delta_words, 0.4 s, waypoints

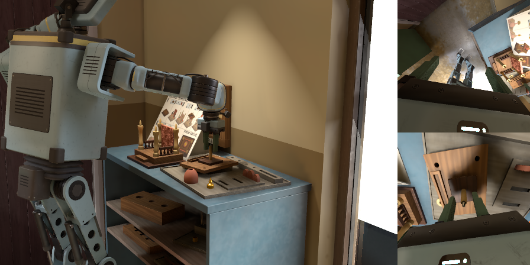R 52 504 2063, 0 100 0, 74 0 -67, 39. L -547 190 2415, 0 100 0, 99 0 -17, 110. Base. Camera 610, 0 21 98, 100 0 0

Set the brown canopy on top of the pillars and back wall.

R down 25 near 1 tipaway 0 L right 0
